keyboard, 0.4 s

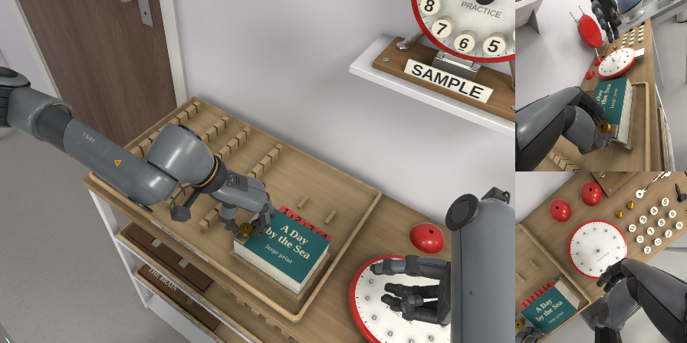R 209 559 270, -78 52 34, 48 85 -21, 45, tips 17 16 123, 26 78 125, 6 78 124, -13 40 66. L -7 628 409, 0 100 0, -100 0 -8, 22, tips 16 -26 123, 25 -65 125, 6 -64 125, -13 -40 67. Base. Camera 727, 2 75 66, 100 -2 0

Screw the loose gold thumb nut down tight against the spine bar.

L> r1 x19 thumb 2 -21 -6 index -1 10 -3 middle 0 8 -4 ring 0 0 -5
